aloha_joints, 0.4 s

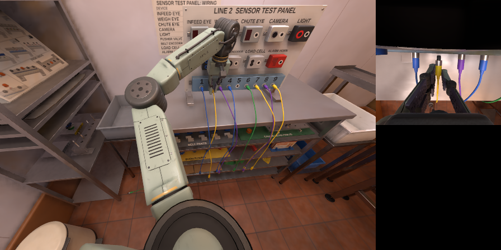R joints -37 107 74 75 -95 -104 -56, 829 -11 994, 15 5 -99, 27 -96 -1, 13. Torso joints 582. Base. Head 10 45. Camera 236 14 1314, 70 12 -71, 17 -99 0
[-0.650, 1.861, 1.295, 1.317, -1.649, -1.817, -0.979, 0.11, 0.582, 0.000, 0.000, 0.000, 0.173, 0.785]

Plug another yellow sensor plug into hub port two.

[-0.613, 1.869, 1.327, 1.227, -1.639, -1.799, -0.923, 0.00, 0.582, 0.000, 0.000, 0.000, 0.172, 0.784]
